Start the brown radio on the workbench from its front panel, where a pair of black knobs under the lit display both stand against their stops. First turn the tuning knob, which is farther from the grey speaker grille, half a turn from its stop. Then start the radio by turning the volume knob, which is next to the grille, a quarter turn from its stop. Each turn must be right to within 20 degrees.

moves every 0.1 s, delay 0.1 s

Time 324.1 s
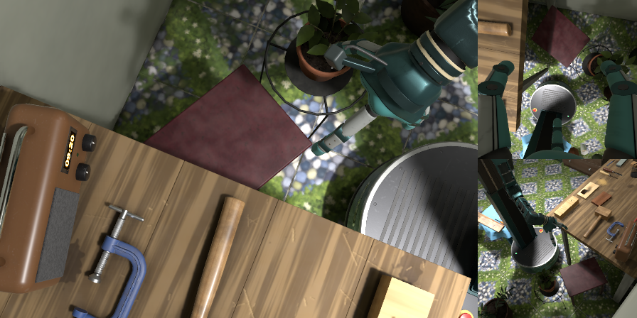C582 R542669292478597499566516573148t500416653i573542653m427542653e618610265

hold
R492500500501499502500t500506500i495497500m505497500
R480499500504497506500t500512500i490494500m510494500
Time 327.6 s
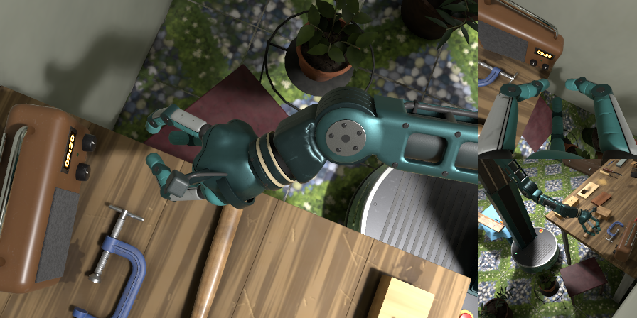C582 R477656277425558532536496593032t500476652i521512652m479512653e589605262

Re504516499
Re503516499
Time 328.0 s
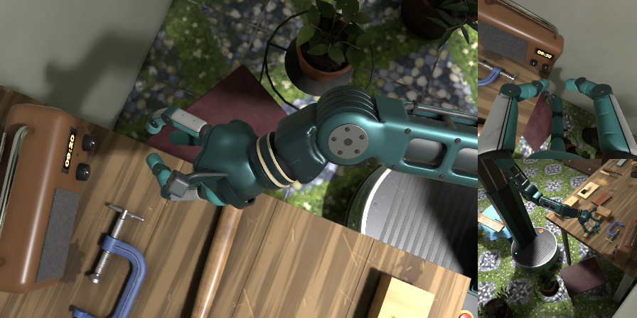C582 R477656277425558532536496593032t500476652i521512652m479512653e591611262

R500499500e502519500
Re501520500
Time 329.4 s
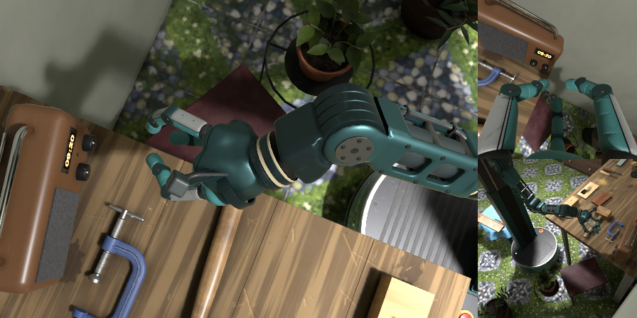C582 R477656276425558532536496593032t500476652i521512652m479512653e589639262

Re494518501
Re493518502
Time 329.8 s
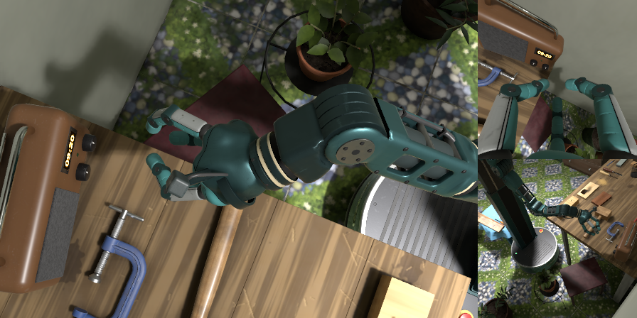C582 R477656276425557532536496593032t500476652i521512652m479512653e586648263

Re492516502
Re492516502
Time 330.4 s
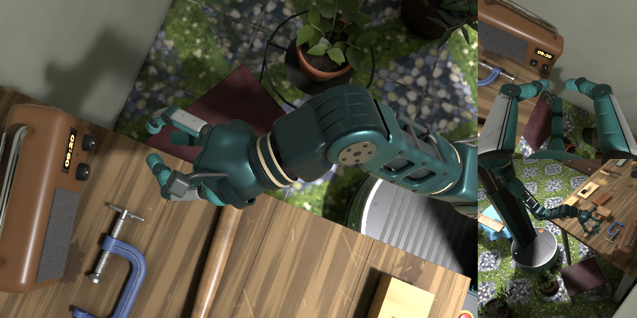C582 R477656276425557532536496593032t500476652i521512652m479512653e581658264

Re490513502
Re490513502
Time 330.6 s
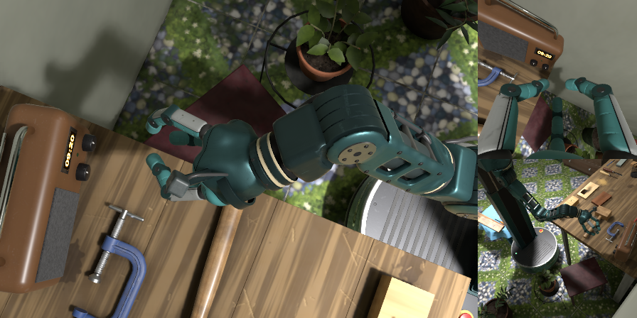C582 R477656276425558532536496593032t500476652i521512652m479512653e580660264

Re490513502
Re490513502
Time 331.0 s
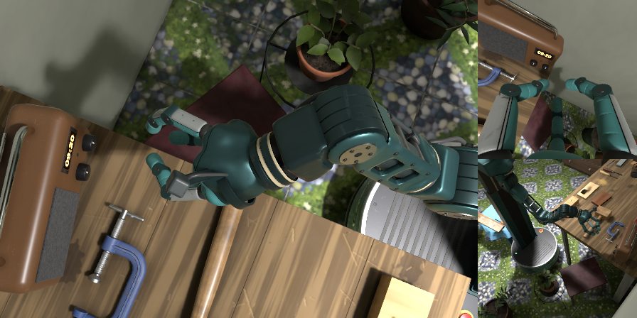C582 R477656277425558532536496593032t500476652i521512652m479512653e576665265

Re490511502
Re490511502
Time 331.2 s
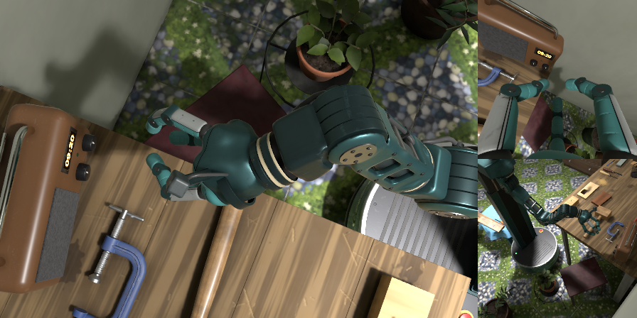C582 R477656277425557532536496593032t500476652i521512652m479512653e573668265

Re490511502
Re490509502
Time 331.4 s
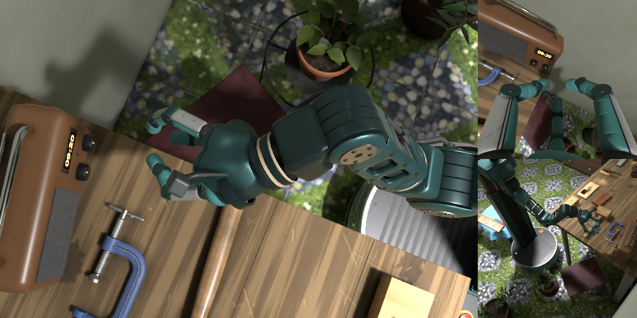C582 R477655277425557532536496593032t500476652i521512652m479512653e571670266

R500501500e492508502
Re493507502
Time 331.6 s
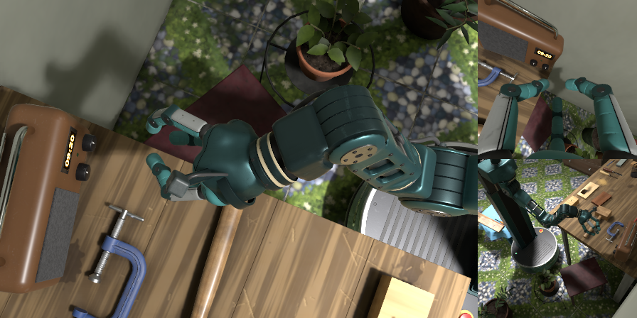C582 R477655277425557532536496593032t500476652i521512652m479512653e570671266

Re494506502
Re494505501
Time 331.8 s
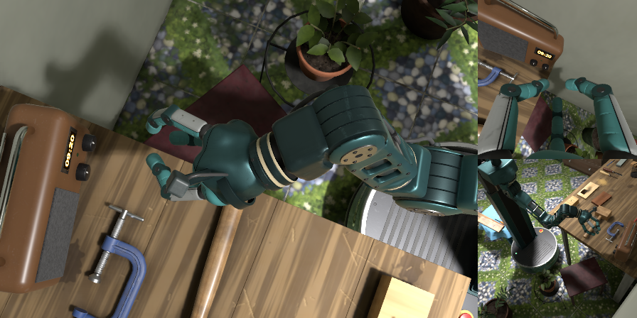C582 R477656277425557532536496593032t500476652i521512652m479512653e568673266

Re495505501
Re496504501
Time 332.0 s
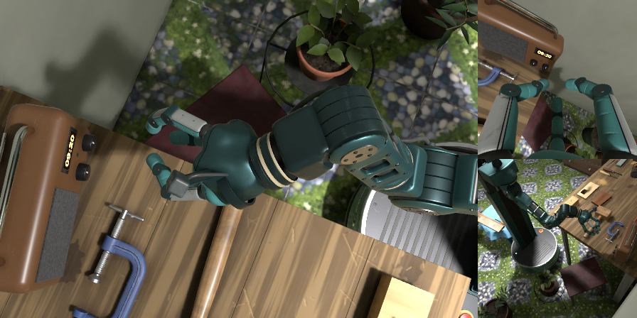C582 R477656277425558532536496593032t500476652i521512652m479512653e567674267

Re496503501
hold
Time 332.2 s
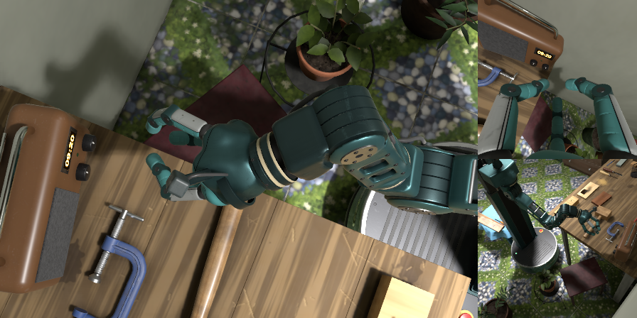C582 R477656277425557532536496593032t500476652i521512652m479512653e566675267

R500501500e497503501
hold
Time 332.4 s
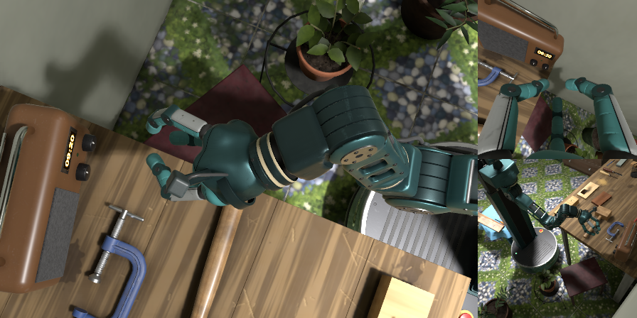C582 R477656277425558532536496593032t500476652i521512652m479512653e565675267

hold
hold
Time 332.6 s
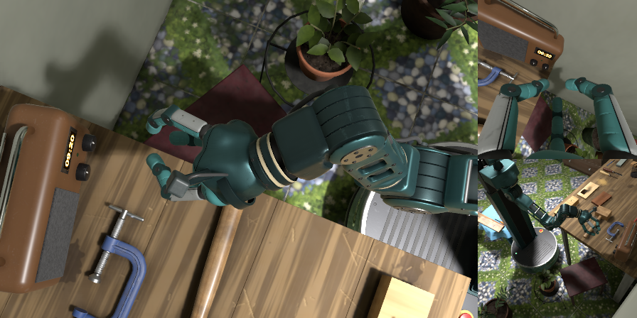C582 R477656277425557532536496593032t500476652i521512652m479512653e565676267

hold
hold
R498502503504498501500
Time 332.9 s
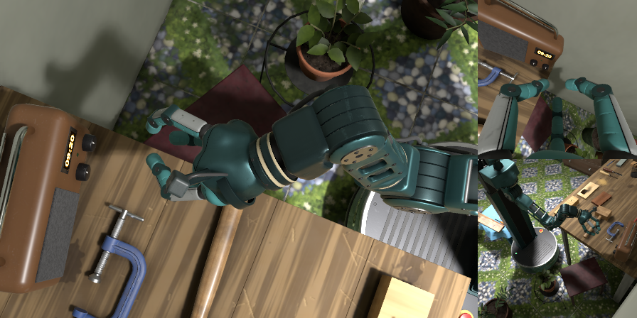C582 R477656277425558532536496593032t500476652i521512652m479512653e565675267

R496503506509497501500
R494504508514496501500
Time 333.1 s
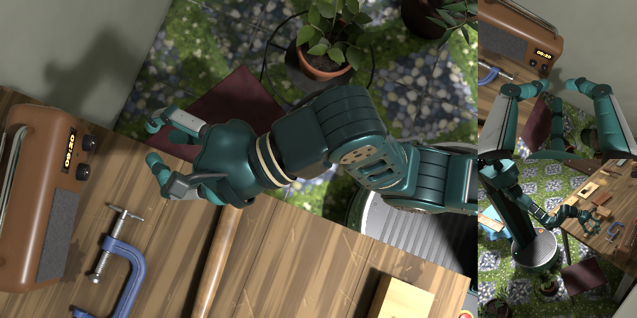C582 R476656278423555533534491594032t500476652i521512652m479512653e565676267

R493505508516494501500
R493506508518493501500
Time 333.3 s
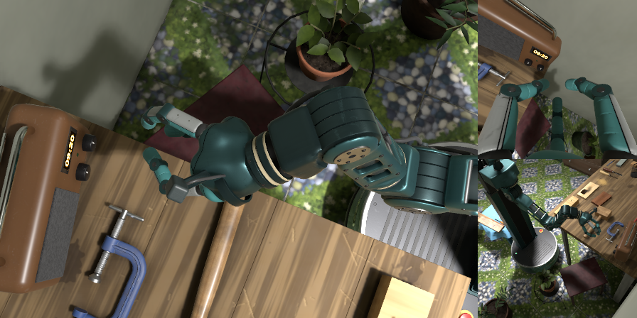C582 R475657279422550536530480593032t500476652i521512652m479512653e565676267

R493506508518493501500
R493506507518493501500
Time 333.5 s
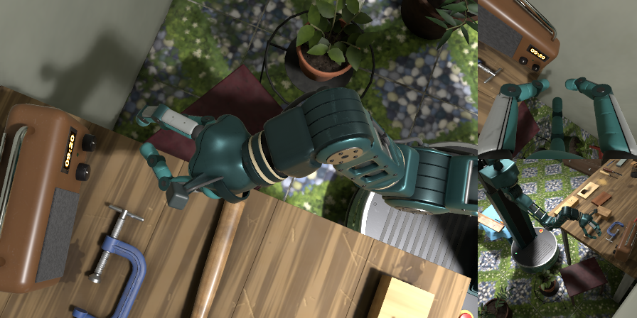C582 R473658281419545538526469591032t500476652i521512652m479512653e566677267

R493507506517493501500
R493508505517492500500
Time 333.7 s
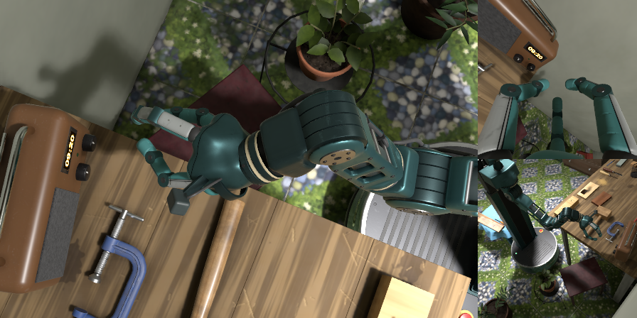C582 R472659282418541539523460589032t500476652i521512652m479512653e566678267

R493508504517492500500
R493508503517492499500
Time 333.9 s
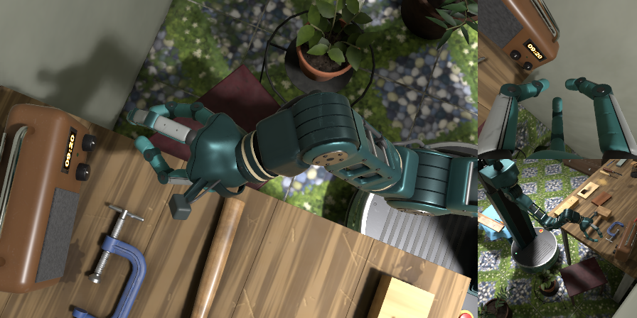C582 R470660283415536539518450585032t500476652i521512652m479512653e567679267

R493509502517491499500
R493510501517491499500
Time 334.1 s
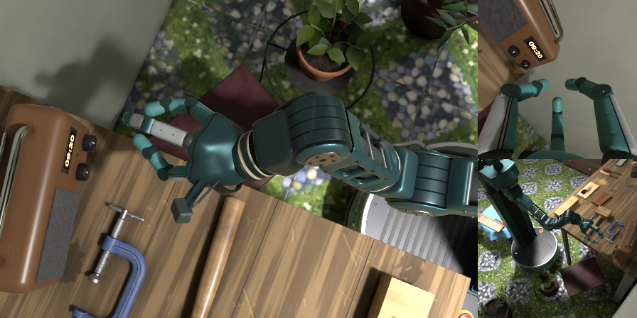C582 R468662284413531537511437577032t500476652i521512652m479512653e567679266

R493512501516491499500
R493512499516490498500
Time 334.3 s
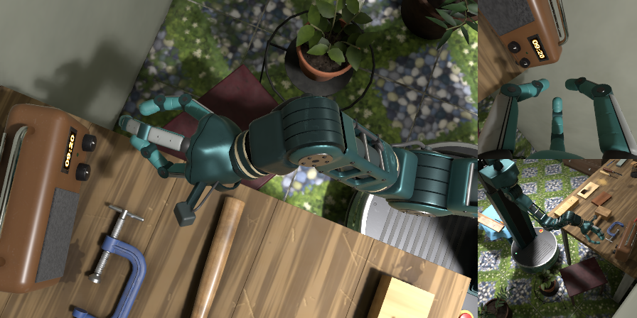C582 R467664284411528536507431572032t500476652i521512652m479512653e568680266

R493513499516490498500
R493515498516490498500
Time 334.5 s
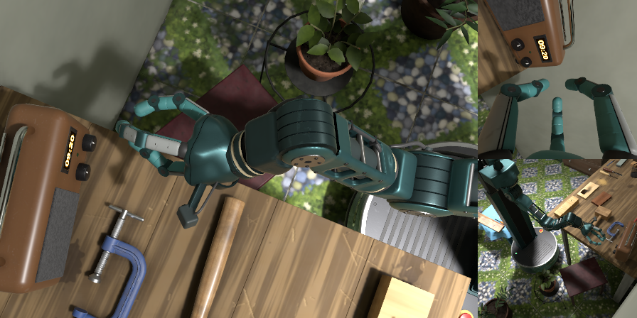C582 R466666284409525532501423564032t500476652i521512652m479512653e568680266

R493517497515489497500
R493518496515489497500
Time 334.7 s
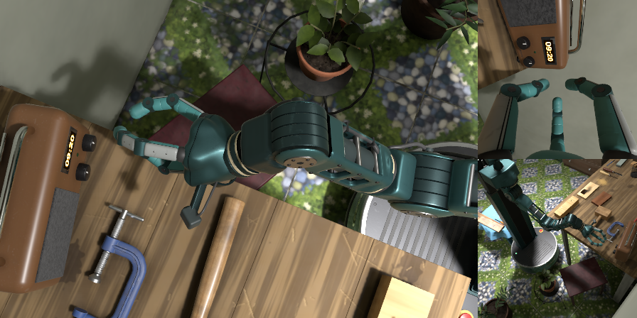C582 R464670283407523528496416554032t500476652i521512652m479512653e569681266

R492520497515489497500
R491522497513490497500
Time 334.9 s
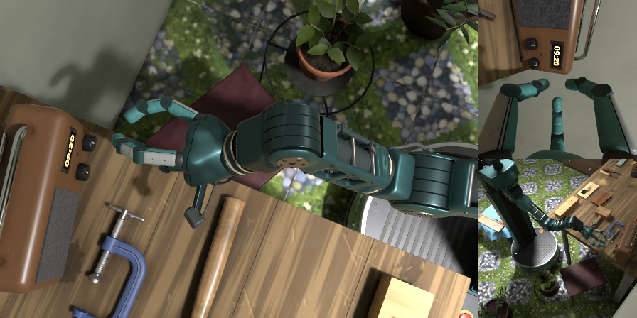C582 R462675282405522522489410542032t500476652i521512652m479512653e569682266

R491521498511492497500
R492518499507494498500
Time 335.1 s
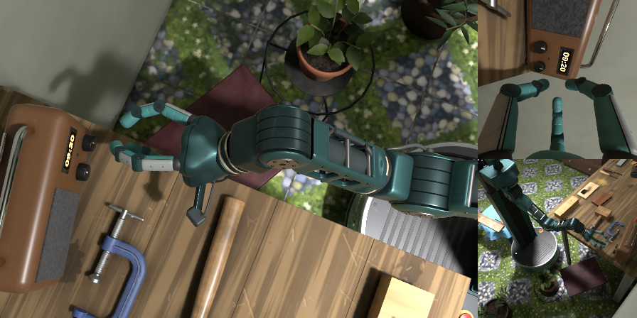C582 R460679281404522518485407534032t500476652i521512652m479512653e569682266

R493514499505496499500
R495509500
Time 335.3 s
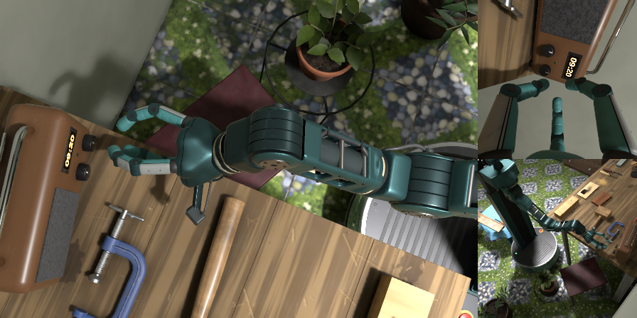C582 R459682281404523516483406530032t500476652i521512652m479512653e569682266

R497505500
R498502500
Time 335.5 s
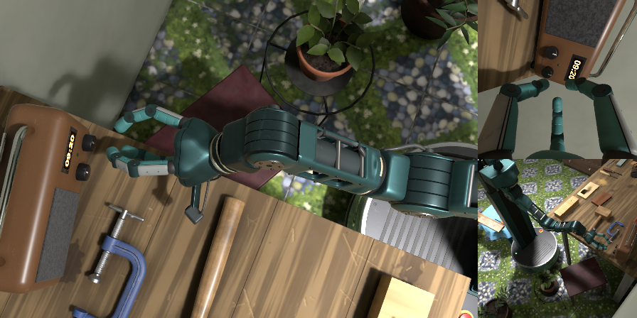C582 R458683281404522515483406529032t500476652i521512652m479512653e569682266

hold
hold
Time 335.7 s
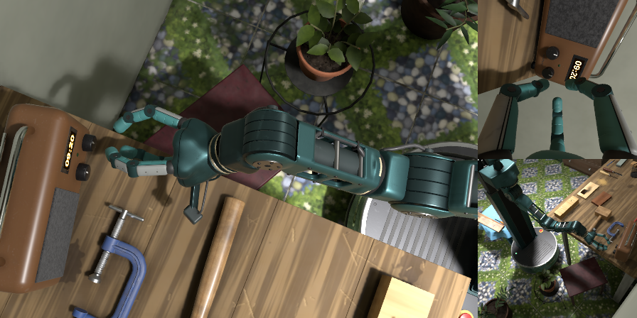C582 R458684281404522515483406529032t500476652i521512652m479512653e569681266

hold
R496504501
R491509501
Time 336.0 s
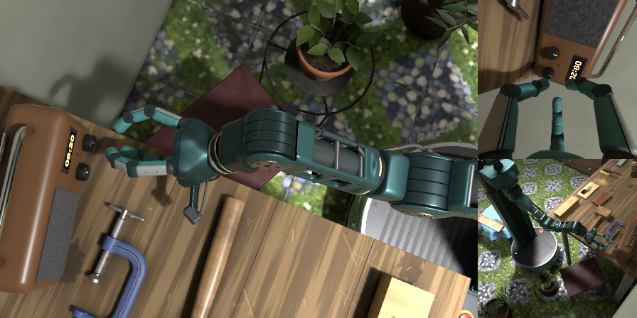C582 R458684281404522515483406529032t500476652i521512652m479512653e569681266

R487513502
R484515502
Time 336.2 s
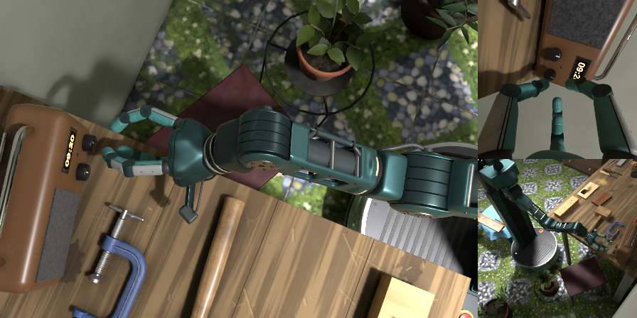C582 R455686281404522515483406529032t500476652i521512652m479512653e568681266

R483515502
R483514502
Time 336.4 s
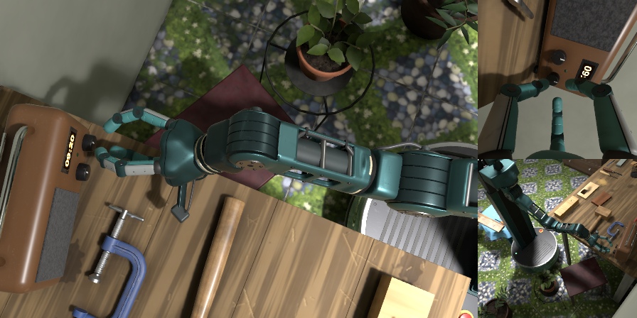C582 R452689282404522516483406529032t500476652i521512652m479512653e567679266

R485509502500501500500
R488505502
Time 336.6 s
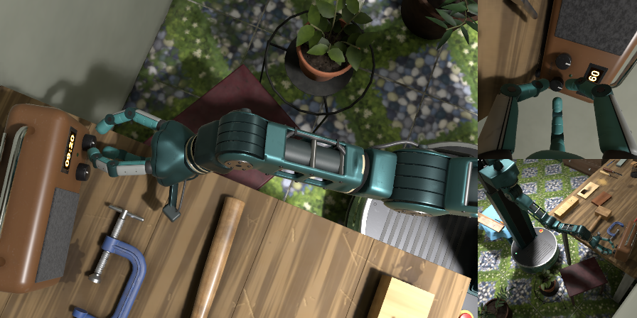C582 R448692282404522516483406529032t500476652i521512652m479512653e565676266

R493502501
R496500501
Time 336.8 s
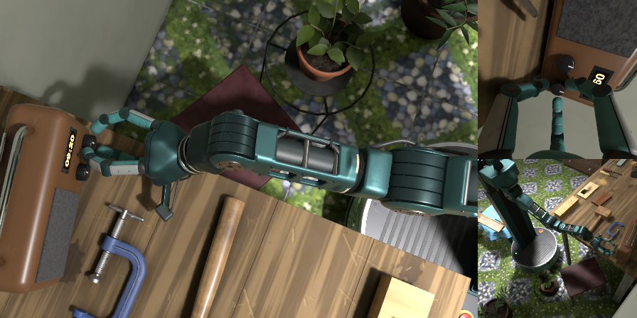C582 R446693283404522516483406529032t500476652i521512652m479512653e563674266

hold
hold
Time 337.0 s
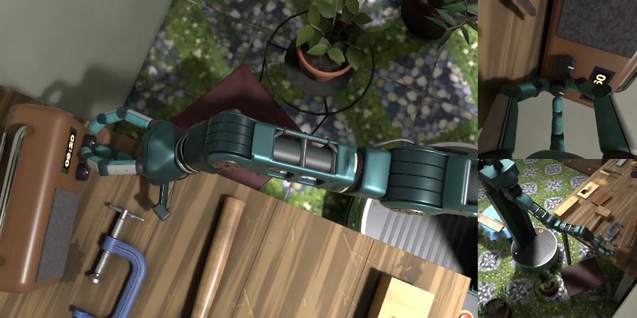C582 R445693283404522516483406529032t500476652i521512652m479512653e562672266

hold
R499500500
R499501500t500502501i499499501m503498500
